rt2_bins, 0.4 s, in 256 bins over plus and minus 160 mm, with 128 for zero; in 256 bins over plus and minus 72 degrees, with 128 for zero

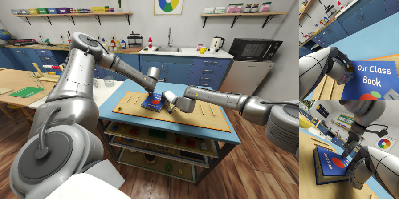R 632 348 41, 23 50 -83, 35 76 55, 0, tips 22 48 87, 18 55 136, 6 47 81, -11 36 72. L 657 469 48, 0 0 -100, -62 -79 0, 13, tips 17 -38 133, 26 -69 135, 4 -64 134, -11 -46 60. Base. Camera 121 56 489, 63 50 -59, 62 -78 0

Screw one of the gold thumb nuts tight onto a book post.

0 128 128 128 128 128 128 255 128 128 128 128 128 128 128 128 128 128 128 128 128 128 129 128 128 131 219 127 151 138 131 111 134 127 117 133 128 128 128 128 128 128
